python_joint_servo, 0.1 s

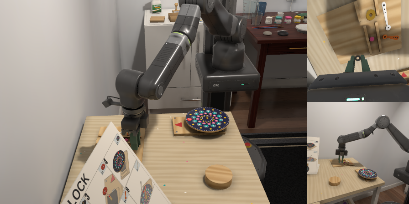R joints 31 67 46 -1 67 74, 617 -430 45, 0 0 -100, -97 26 0, 18. Torso joints 461. Camera 1432 -363 686, -86 -1 -51, 1 100 -3
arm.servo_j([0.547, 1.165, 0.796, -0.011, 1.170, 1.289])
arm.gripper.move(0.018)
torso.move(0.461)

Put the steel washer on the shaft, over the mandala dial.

arm.servo_j([0.526, 1.079, 0.903, -0.011, 1.152, 1.257])
arm.gripper.move(0.012)
